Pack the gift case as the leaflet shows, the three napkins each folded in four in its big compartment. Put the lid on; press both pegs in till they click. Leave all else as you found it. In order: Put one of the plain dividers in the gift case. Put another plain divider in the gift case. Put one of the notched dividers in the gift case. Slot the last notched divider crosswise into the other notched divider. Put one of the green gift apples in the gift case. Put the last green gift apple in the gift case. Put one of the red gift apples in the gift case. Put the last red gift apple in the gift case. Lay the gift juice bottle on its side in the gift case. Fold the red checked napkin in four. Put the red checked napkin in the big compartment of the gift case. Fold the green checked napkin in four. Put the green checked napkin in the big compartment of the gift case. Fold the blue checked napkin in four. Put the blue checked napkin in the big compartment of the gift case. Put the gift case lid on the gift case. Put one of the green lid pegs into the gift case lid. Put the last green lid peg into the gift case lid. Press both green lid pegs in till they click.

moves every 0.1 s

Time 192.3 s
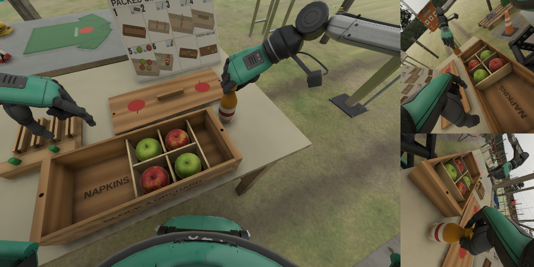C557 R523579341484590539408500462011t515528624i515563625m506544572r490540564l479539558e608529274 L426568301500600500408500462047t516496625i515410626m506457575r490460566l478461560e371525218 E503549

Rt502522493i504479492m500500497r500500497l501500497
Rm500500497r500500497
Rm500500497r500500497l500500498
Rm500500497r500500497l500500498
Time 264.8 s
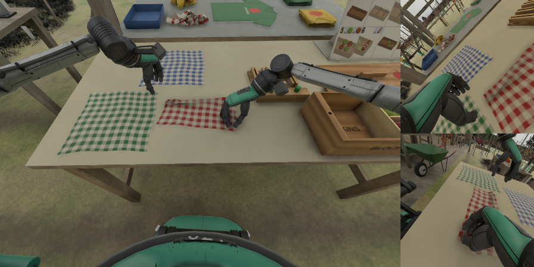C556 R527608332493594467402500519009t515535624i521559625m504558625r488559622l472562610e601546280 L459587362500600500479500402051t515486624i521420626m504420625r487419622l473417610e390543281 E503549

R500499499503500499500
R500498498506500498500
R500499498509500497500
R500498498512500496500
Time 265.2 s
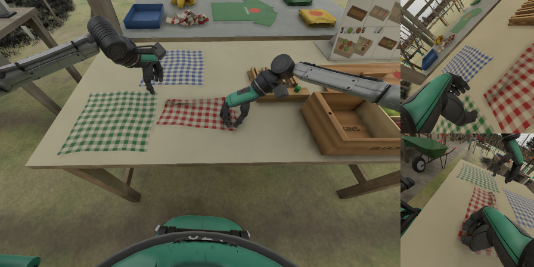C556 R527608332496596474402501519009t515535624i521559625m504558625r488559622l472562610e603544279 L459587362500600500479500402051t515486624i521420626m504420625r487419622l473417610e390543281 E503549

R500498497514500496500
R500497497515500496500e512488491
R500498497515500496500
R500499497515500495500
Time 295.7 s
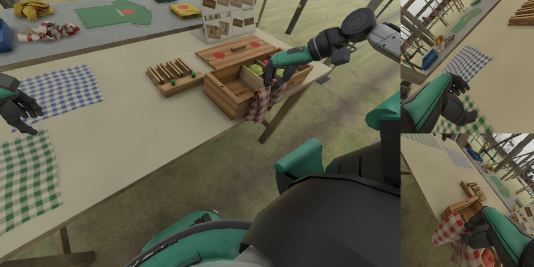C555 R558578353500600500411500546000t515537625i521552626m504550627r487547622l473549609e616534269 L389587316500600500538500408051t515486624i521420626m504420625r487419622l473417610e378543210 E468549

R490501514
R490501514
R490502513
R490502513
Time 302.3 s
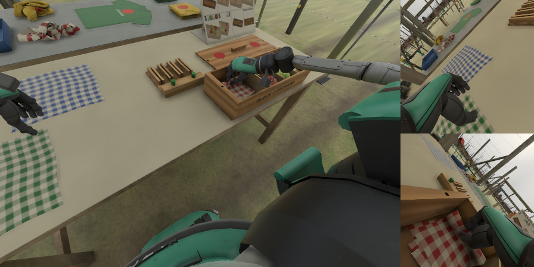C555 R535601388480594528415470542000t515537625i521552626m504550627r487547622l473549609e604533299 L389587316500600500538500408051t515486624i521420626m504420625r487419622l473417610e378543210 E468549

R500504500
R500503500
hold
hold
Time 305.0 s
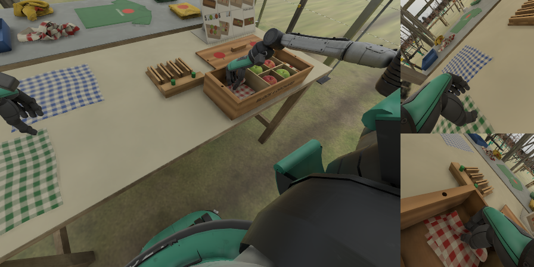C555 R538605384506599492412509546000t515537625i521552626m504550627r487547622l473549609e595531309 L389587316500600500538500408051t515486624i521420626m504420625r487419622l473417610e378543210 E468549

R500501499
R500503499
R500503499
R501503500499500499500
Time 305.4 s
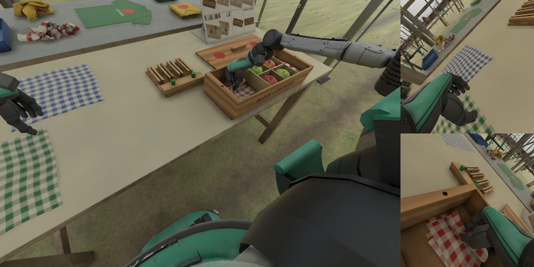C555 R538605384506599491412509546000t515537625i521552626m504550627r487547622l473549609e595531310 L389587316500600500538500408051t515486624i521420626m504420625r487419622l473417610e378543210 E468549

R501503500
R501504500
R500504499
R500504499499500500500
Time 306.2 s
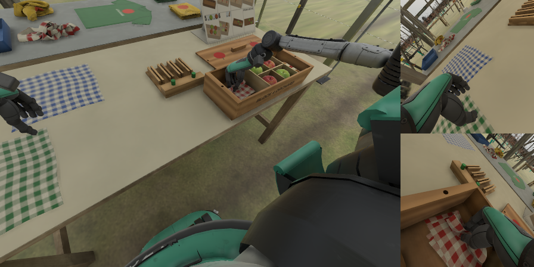C555 R542603386507599490411511545000t515537625i521552626m504550627r487547622l473549609e598528312 L393583316500600500539500408051t515486624i521420626m504420625r487419622l473417610e382540211 E468549

hold
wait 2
R501500500499500499500
R501501499
R502501497
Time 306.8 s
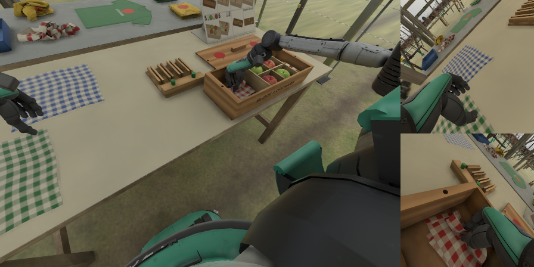C555 R539607384508599489412512546000t515537625i521552626m504550627r487547622l473549609e594531310 L389587316500600500538500408051t515486624i521420626m504420625r487419622l473417610e378543210 E468549

R503501496
R504501495
R504501495
R504501494
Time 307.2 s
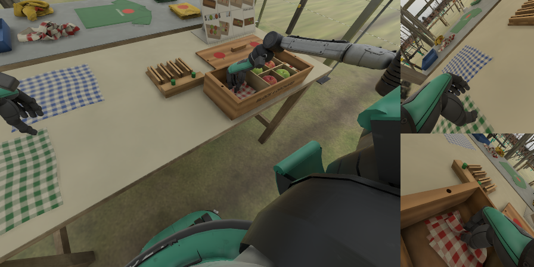C555 R540607382508599489412512546000t515537625i521552626m504550627r487547622l473549609e596532309 L389587316500600500538500408051t515486624i521420626m504420625r487419622l473417610e378543210 E468549

R504501494
R504501494
R504500494
R504500494
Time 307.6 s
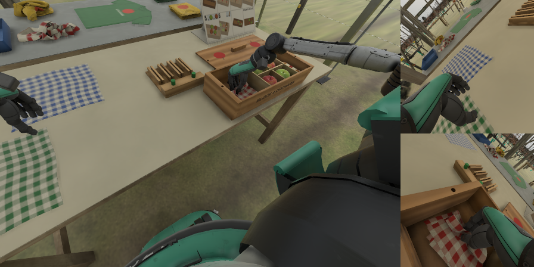C555 R541607380508599489412512546000t515537625i521552626m504550627r487547622l473549609e598532307 L389587316500600500538500408051t515486624i521420626m504420625r487419622l473417610e378543210 E468549

R505501495
R504501495
R503500496
R502500497
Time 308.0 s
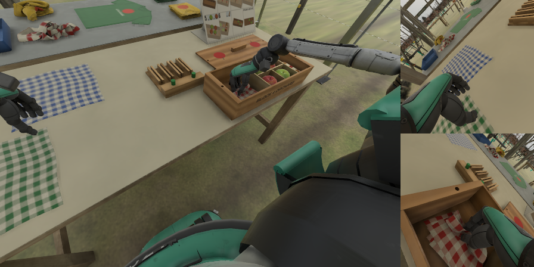C555 R543607378508599489412512546000t515537625i521552626m504550627r487547622l473549609e599532305 L389587316500600500538500408051t515486624i521420626m504420625r487419622l473417610e378543210 E468549

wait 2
R500500500
R500499500
hold
R499497500
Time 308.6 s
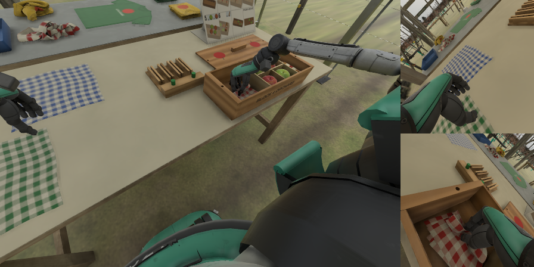C555 R543607378508599489412512546000t515537625i521552626m504550627r487547622l473549609e600532305 L389587316500600500538500408051t515486624i521420626m504420625r487419622l473417610e378543210 E468549

R499495500500500501500
R499493501501500501500
R499493501
R498493501
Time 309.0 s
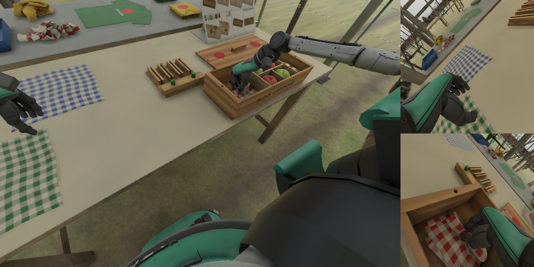C555 R542604378507599490412511546000t515537625i521552626m504550627r487547622l473549609e600532304 L389587316500600500538500408051t515486624i521420626m504420625r487419622l473417610e378543210 E468549

R498494501
R498494501501500501500
R499494501
R499494501
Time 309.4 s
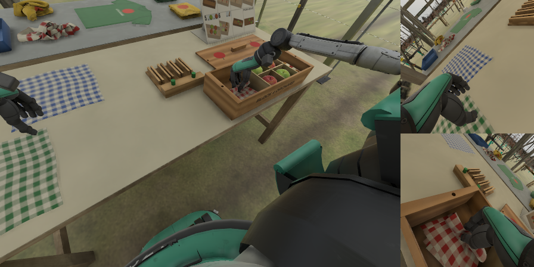C555 R542602379506599491412510546000t515537625i521552626m504550627r487547622l473549609e600532304 L389587316500600500538500408051t515486624i521420626m504420625r487419622l473417610e378543210 E468549

R499494502501500500500
R498495503501500501500
R497496503501500501500
R496497504501500501500
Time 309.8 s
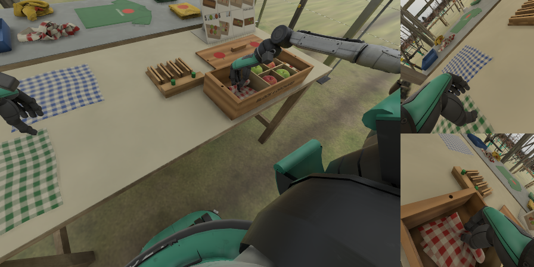C555 R541600380505600492412508546000t515537625i521552626m504550627r487547622l473549609e600531304 L389587316500600500538500408051t515486624i521420626m504420625r487419622l473417610e378543210 E468549

R496498504502500501500
R497499504502500501500
R497500504502500501500
R497500505502500501500
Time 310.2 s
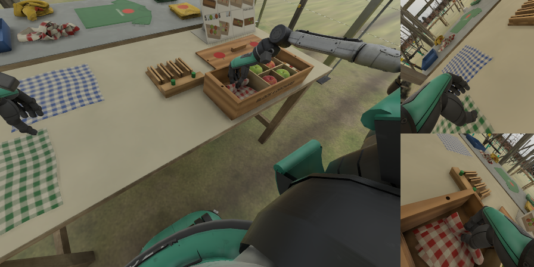C555 R539600382504600495412506546000t515537625i521552626m504550627r487547622l473549609e599531305 L389587316500600500538500408051t515486624i521420626m504420625r487419622l473417610e378543210 E468549

R496501505502500502500
R497501505
R497502504502500501500
R498503503502500501500
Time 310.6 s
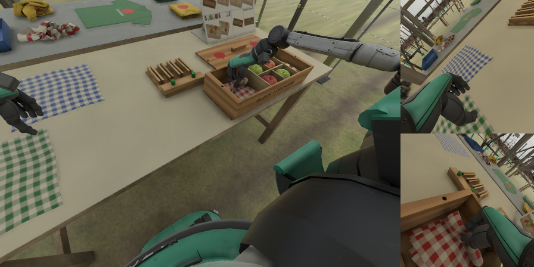C555 R538601384502600497411503546000t515537625i521552626m504550627r487547622l473549609e598531306 L389587316500600500538500408051t515486624i521420626m504420625r487419622l473417610e378543210 E468549

R498504502
R498505503501500501500
R498505503501500501500
R498505502
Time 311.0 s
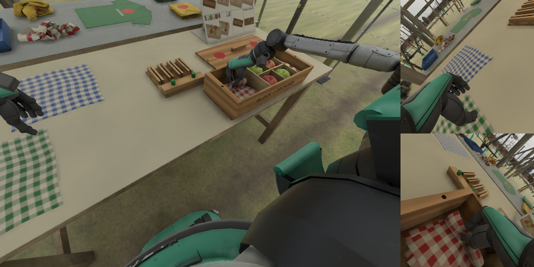C555 R537603385500600498411501546000t515537625i521552626m504550627r487547622l473549609e598532307 L389587316500600500538500408051t515486624i521420626m504420625r487419622l473417610e378543210 E468549

R499505502501500501500
R499504502
R500503501501500500500
R499501501501500500500
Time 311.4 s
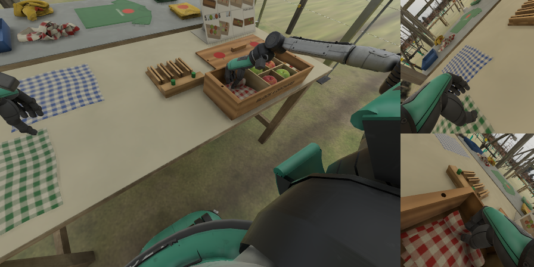C555 R537604386500600499411500546000t515537625i521552626m504550627r487547622l473549609e597532307 L389587316500600500538500408051t515486624i521420626m504420625r487419622l473417610e378543210 E468549

hold
R500500500
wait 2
Rt502520493i499491496m500493496r500501500l500501500
R500499500501500501500t501514496i500495498m500497498r500503500l500503500
Rt500501498i500504499m500507498r500510500l499513501
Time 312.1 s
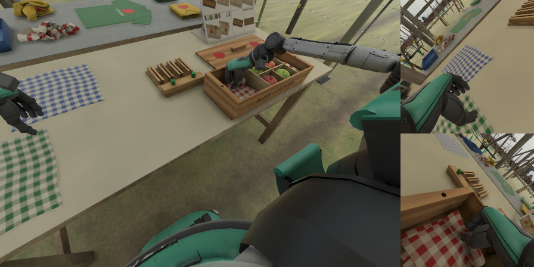C555 R537604386499600500411499546000t515538625i521553626m504551627r487549622l473551609e597532307 L389587316500600500538500408051t515486624i521420626m504420625r487419622l473417610e378543210 E468549

R500499499502500501500t500502499i500501499m500503498r500506500l500506500
R500499499503500501500t500496499i500506499m500508498r500509500l500507499
R500499500503500502500t500496500m500504500r500504500
R500499500503500502500t500492500i500509500m500508500r500508500l500508500
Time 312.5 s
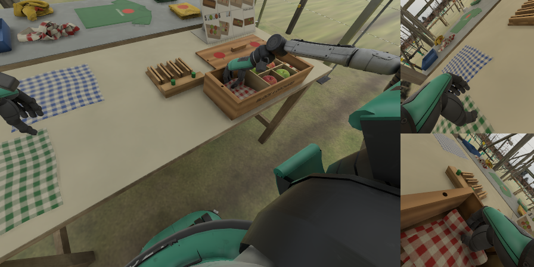C555 R537604386497600504411496546009t515535624i521559625m504559625r487558622l472560609e598532306 L389587316500600500538500408051t515486624i521420626m504420625r487419622l473417610e378543210 E468549

R500499500503500502500t500496501i500503501m500503501r500505500l500504500
R500498500503500502500t500495500i500505500m500505500r500509500l500506500
R499498500503500503500i500502500
R498497501504500503500i500502500r500508500
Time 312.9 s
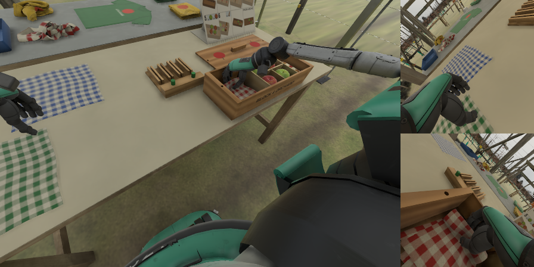C555 R537604386494599508412491546020t515529624i521564625m504564625r488564621l472567609e600532304 L389587316500600500538500408051t515486624i521420626m504420625r487419622l473417610e378543210 E468549

R497496502505500503500t500498500i500501500r500507500
R497494504506500504500r499507500
R497494504507499505500i500501500m500501500l500501500
R496493504507499505500r499505501
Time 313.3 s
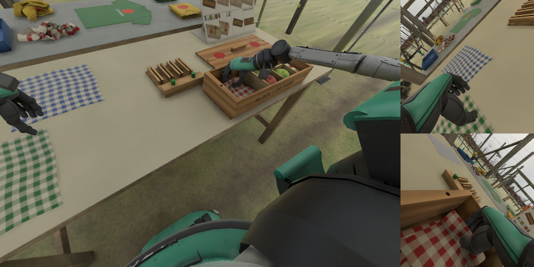C555 R536602387488598517412482545022t515528624i521565625m504565625r488567621l472568609e602533302 L389587316500600500538500408051t515486624i521420626m504420625r487419622l473417610e378543210 E468549

R496494504507500504500
R497493504506500504500
R497493504505500504500t500499500i500501500m500501500l500501500
R497490505504500503500
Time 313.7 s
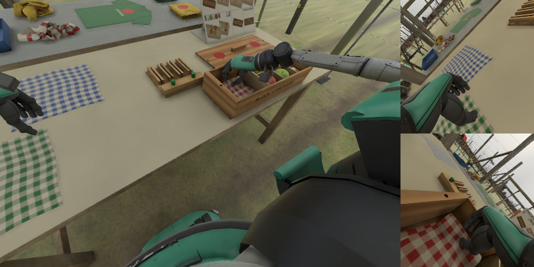C555 R535600389483595524414473543024t515528624i521566625m504566625r488568621l472569609e603533300 L389587316500600500538500408051t515486624i521420626m504420625r487419622l473417610e378543210 E468549

R497488505503500502500t500498500i500501500m500501500r499504501
R497486505502500502500t500499500i500501500
R496484504t500498500i500502500m500502500r499506501l500502500
R496482503500500500500r499507501
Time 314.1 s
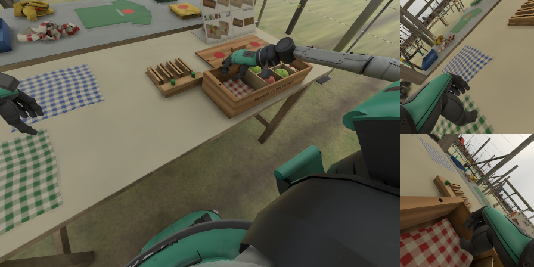C555 R534594390481594527414470543027t515526624i521568625m504568625r488569622l472570609e603532300 L389587316500600500538500408051t515486624i521420626m504420625r487419622l473417610e378543210 E468549

R496480502498501498500t500497500i500503500m500503500r499509500l500503500
R496478499495501497500i500502500
R496475497493501496500r500503500
R497475496493501496500r500497500
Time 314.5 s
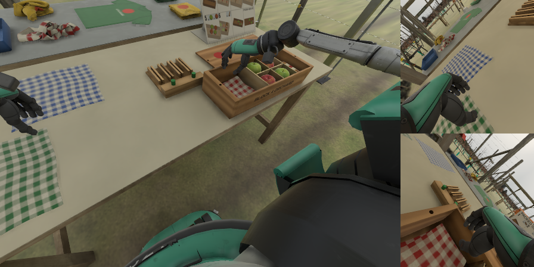C555 R532586389486597521414477545032t514524624i521570625m504570625r487575622l472572609e603532300 L389587316500600500538500408051t515486624i521420626m504420625r487419622l473417610e378543210 E468549

R498478496493502496500r501496500
R499484497495502497500r500496500
R500490498496501497500r500498500
R500495499
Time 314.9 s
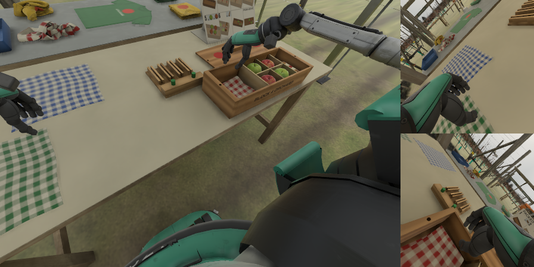C555 R532580388490598514414484548032t514523624i521570625m504570625r487571622l472572609e603531301 L389587316500600500538500408051t515486624i521420626m504420625r487419622l473417610e378543210 E468549

hold
hold
hold
hold
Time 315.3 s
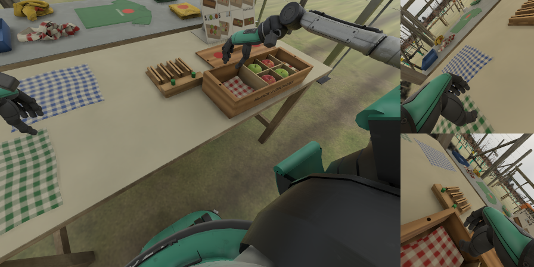C555 R532580388490599514414485548032t514523624i521570625m504570625r487570622l472572609e602531301 L389587316500600500538500408051t515486624i521420626m504420625r487419622l473417610e378543210 E468549

hold
hold
hold
E508500
E532500
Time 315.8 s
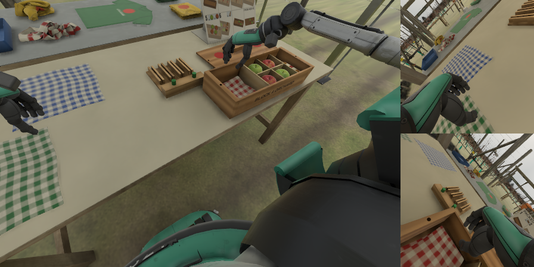C555 R533580388490599514414485549032t514523624i521570625m504570625r487570622l472572609e603531301 L389587316500600500538500407051t515486624i521420626m504420625r487419622l473417610e378543210 E469549

E566500
E600500
E622500
E627500
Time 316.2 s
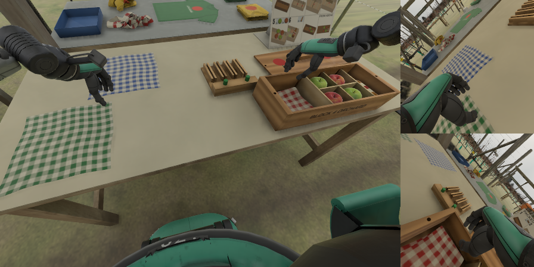C556 R581582367495599517434485573032t514523624i521570625m504570625r487570622l472572609e620532262 L422589344500600500507500400051t515486624i521420626m504420625r487419622l473417610e378545247 E491549

E614500
E583500
hold
hold
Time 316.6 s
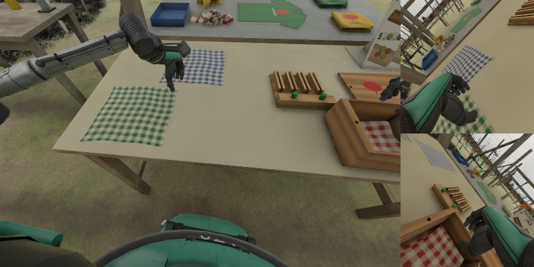C556 R629577324502599517467485593032t514523624i521570625m504570625r487570622l472572609e625528213 L474584364500600500468500405051t515486624i521420626m504420625r487419622l473417610e396540291 E511549

hold
hold
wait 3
R496498501t501498500i500502500m500502500r500502500l501502500
R490497502499501500500t501497500i500503500m500503500r500504500l501504500 L499500500
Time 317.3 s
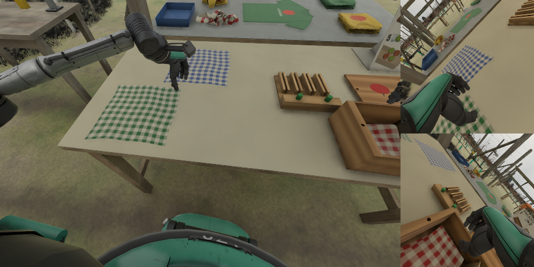C556 R631577321502599517469485594033t515523624i521571625m504571625r487571622l472573609e625528210 L477584365500600500466500406051t515486624i521420626m504420625r487419622l473417610e398540294 E511549

R480496504497502501500t500496500i500504500m500504500l500504500 L498499500
R471494505496503501500r500503500 L497499499
R463492507495504501500t500497500i500503500m500503500r500503500l500503500 L497499499
R458491507494505501500t500497500 L497500499500499500500
